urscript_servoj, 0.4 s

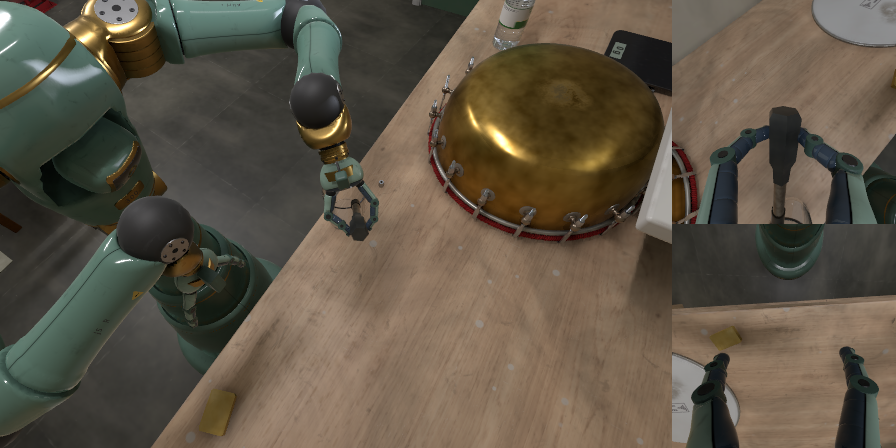R joints 79 30 -67 112 85 -109 -11, 353 -56 167, 0 0 -100, 0 100 0, 83, tips 0 -50 96, 0 49 97. L joints 76 53 -66 111 -112 62 -83, 475 114 191, 56 -40 -72, -71 -68 -18, 16, tips 0 13 95, 0 -14 96. Torso joints 424. Camera 610 -99 648, -31 38 -87, 84 53 -7
servoj([1.3870, 0.5320, -1.1690, 1.9615, 1.4763, -1.9045, -0.2006]) # right
rq_move(0) # right
set_thumb([0.000, -0.050, 0.096]) # right
set_index([0.000, 0.049, 0.097]) # right
servoj([1.3284, 0.9206, -1.1603, 1.9402, -1.9550, 1.0768, -1.4442]) # left
rq_move(206) # left
set_thumb([0.000, 0.013, 0.095]) # left
set_index([0.000, -0.014, 0.096]) # left
set_torso([0.424])

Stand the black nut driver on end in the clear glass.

servoj([1.3870, 0.5315, -1.1695, 1.9593, 1.4755, -1.9043, -0.2024]) # right
servoj([1.1432, 1.2855, -1.0339, 2.1424, -1.8086, 0.6734, -1.4794]) # left
rq_move(251) # left
set_thumb([0.000, -0.014, 0.077]) # left
set_index([0.000, 0.023, 0.064]) # left
